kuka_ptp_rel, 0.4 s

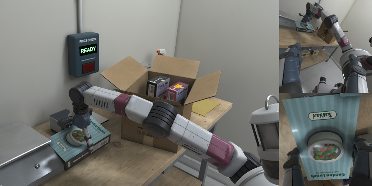R joints 148 9 -48 41 29 -76 12, 752 -543 87, 10 -21 -97, 65 -72 22, 126, tips 0 -80 142, 23 79 144, 0 79 143, -23 80 143. L joints 169 70 53 134 11 -33 31, 458 72 217, -1 -99 -11, -92 -3 40, 126, tips 0 76 145, 23 -74 147, 0 -74 147, -23 -74 147. Torso joints 68. Camera 651 402 708, -14 -91 -40, -99 13 7

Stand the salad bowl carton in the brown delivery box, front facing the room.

R: PTP_REL {A1 1.52, A2 -0.61, A3 -0.10, A4 3.46, A5 -0.19, A6 1.57, A7 -1.38}
L: PTP_REL {A1 0.14, A2 0.03, A3 0.01, A4 0.11, A5 -0.03, A6 0.08, A7 0.11}
